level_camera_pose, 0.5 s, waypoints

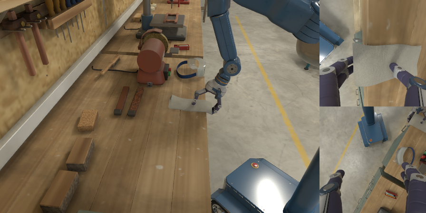R 394 261 1324, 16 97 -20, -91 6 -41, 126, tips 0 -75 146, 12 74 147, -12 74 147. L 207 640 875, -38 93 6, -91 -38 14, 77, tips 0 48 146, 12 -47 147, -12 -47 147. Camera 1491, 0 59 81, 100 0 0
R599565581516597480409506459126t500500500i500500500m500500500 L552660469462593506409462514077t500500500i500500500m500500500

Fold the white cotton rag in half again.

L550657469463593506408463514064t500491500i500507499m500508499
